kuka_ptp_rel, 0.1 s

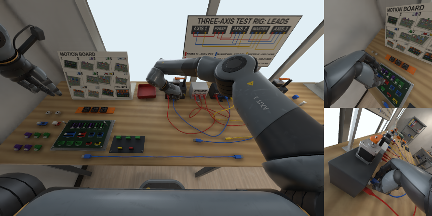R joints 94 20 -105 53 -98 94 -40, 619 -73 48, 10 -5 -99, 5 -100 6, 7, tips 17 34 124, 24 58 124, 6 57 125, -14 43 56. L joints 117 121 -102 117 -95 93 -98, 421 401 284, -1 -25 -97, -41 -88 23, 20, tips 16 -28 124, 25 -65 124, 6 -65 124, -13 -41 66. Torso joints 650. Base. Camera 125 1 558, 62 0 -78, 1 -100 0

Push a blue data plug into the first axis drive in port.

R: PTP_REL {A1 0.08, A2 0.16, A3 0.01, A4 0.37, A5 0.03, A6 0.05, A7 0.19}
R: GRIP(0.0)
R: SET_thumb({thumb_x -1.2, thumb_y -0.2, thumb_z 0.3})
R: SET_middle({middle_x 0.0, middle_y 0.5, middle_z 1.1})
L: PTP_REL {A1 0.02, A2 0.03, A3 0.03, A4 0.05, A5 0.00, A6 0.04, A7 0.02}
